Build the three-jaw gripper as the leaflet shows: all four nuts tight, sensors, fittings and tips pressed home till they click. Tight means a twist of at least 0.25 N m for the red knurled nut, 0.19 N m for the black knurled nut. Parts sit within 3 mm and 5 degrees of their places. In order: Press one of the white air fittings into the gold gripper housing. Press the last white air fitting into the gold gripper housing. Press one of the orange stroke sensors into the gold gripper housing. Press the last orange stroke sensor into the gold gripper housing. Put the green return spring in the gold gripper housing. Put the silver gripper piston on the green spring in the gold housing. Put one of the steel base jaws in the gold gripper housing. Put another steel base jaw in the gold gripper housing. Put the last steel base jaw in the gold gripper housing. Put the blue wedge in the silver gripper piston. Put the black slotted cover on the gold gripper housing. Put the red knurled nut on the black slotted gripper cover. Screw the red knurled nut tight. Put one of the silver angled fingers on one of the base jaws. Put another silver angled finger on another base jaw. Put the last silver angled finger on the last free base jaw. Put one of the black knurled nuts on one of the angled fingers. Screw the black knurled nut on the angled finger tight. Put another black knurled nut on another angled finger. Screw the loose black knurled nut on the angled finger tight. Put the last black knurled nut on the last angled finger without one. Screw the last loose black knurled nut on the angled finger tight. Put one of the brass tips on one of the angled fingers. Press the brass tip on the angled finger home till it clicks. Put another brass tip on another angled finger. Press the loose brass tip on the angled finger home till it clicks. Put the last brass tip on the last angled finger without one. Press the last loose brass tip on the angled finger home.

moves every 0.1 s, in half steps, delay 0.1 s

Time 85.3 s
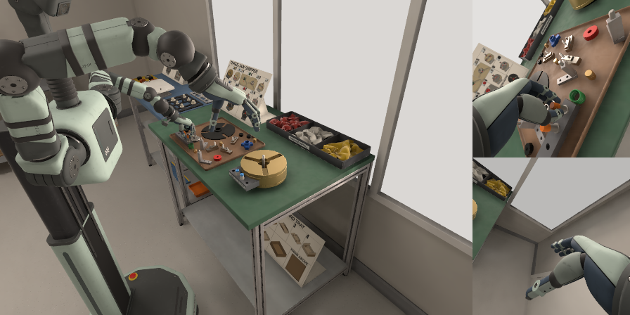C532 R493570401500600500600500505081t513490603i518589604m503589605r489590602e402525378 L427672581499600500403499477009t513473604i521452606m505451605r492466556e343587577

Li499500499m500504500
Lt500496499i499503499m500501500
Lt501489497i499505498m499501499r500500498
Lt501486496i499506498m500502498
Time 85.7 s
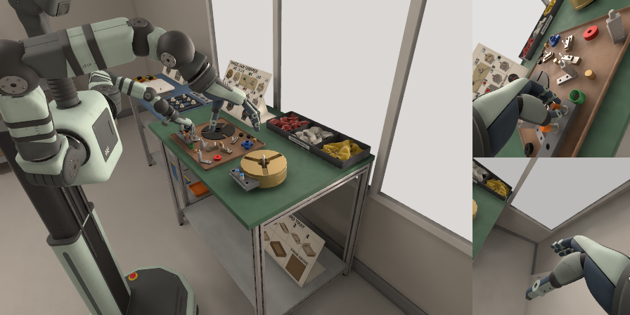C532 R493570401500600500600500505081t513490603i518589604m503589605r489590602e402525378 L427672581499600500403499477008t512474605i520454605m505453605r492466556e343587577

Lr500500497
Lt501490497m500504498
L498496499i498506498r500500498
L498494499r500500498
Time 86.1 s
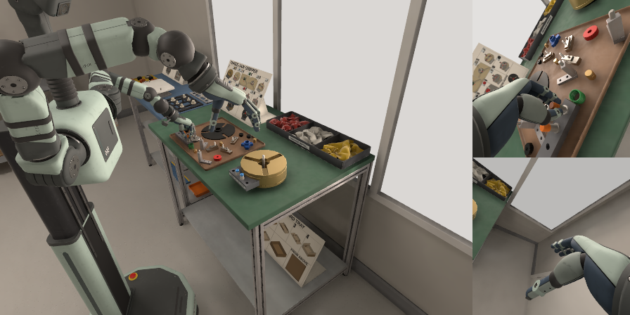C532 R493570401500600500600500505081t513490603i518589604m503589605r489590602e402525378 L427672581499600500403499477005t512471604i520454605m505452605r492466553e343587577

L499490497
L499486497i499506498r500500498
L497482497
L497480497t502489497m500505498r500500498
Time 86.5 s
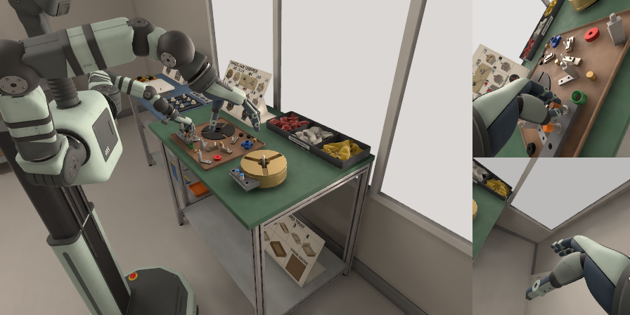C532 R493570401500600500600500505081t513490603i518589604m503589605r489590602e402525378 L427670581499600500403499477005t512471604i520454606m505452605r492466550e343587577

L498476499r500499498
L498470499t501491497
L499460497
L499452496
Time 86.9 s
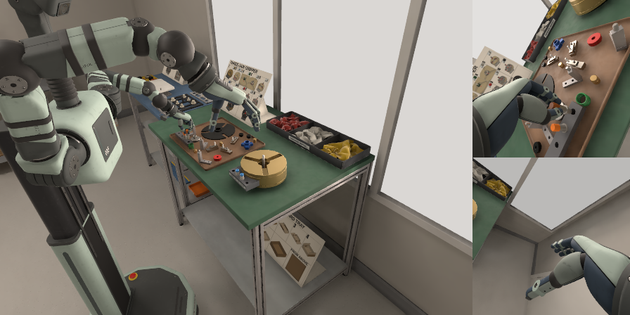C532 R493570401500600500600500505081t513490603i518589604m503589605r489590602e402525378 L427664581499600500403499477005t512471604i520455605m506452605r492465548e341586576

L507438485i499505498r500499499
L522428467
L542444436
L564464410499502502500
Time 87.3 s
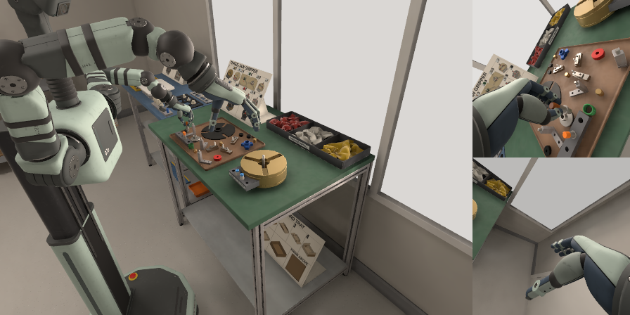C532 R493570401500600500600500505081t513490603i518589604m503589605r489590602e402525378 L431651576500600500403500476005t512471604i521455605m506452605r492465548e340584576

L573480396
L576486393
L573490394
L572492393498502499500
